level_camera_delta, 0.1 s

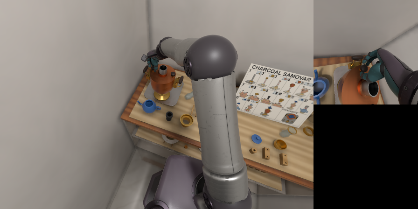R -20 603 608, 1 100 0, -49 0 87, 29, tips 15 25 124, 24 69 126, 6 69 126, -10 40 65, -22 39 59. Base. Camera 858, 0 86 51, 100 0 0

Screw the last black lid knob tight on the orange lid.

R500500500500500500495t500504500i500494500m500494500r500500501l500500500 B500500500
